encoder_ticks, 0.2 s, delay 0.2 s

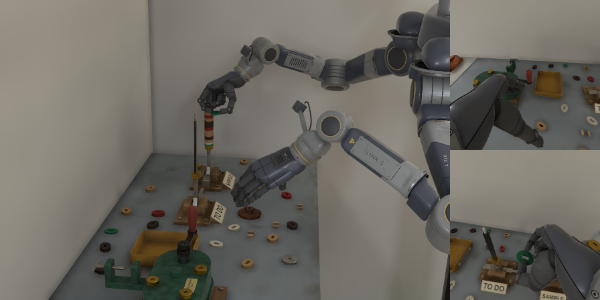R joints 45 70 -69 89 58 -64 57, 614 -147 272, 9 49 -87, 98 -17 0, 13, tips 18 27 107, 18 65 109, 6 44 65, -10 42 58, -22 42 52. L joints 87 51 -86 126 38 -72 69, 453 248 220, 25 -43 -87, -87 -50 0, 96, tips 15 12 123, 21 -106 124, 4 -106 125, -13 -107 122, -28 -104 102. Torso joints 609. Base. Camera 369 1529 782, 12 -93 -34, -99 -13 1
2564,2844,1262,3057,2712,1322,2694,13,18,27,107,18,65,109,6,44,65,-10,42,58,-22,42,52,3042,2632,1065,3483,2484,1229,2838,96,15,12,123,21,-106,124,4,-106,125,-13,-107,122,-28,-104,102,609,0,0,2048

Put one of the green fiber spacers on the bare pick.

2425,2925,1311,2903,2833,1324,2561,0,17,29,105,19,59,106,7,44,66,-10,42,59,-21,41,53,3044,2632,1065,3484,2485,1228,2838,96,15,12,123,21,-106,124,4,-106,125,-13,-107,122,-28,-104,102,609,0,0,2048
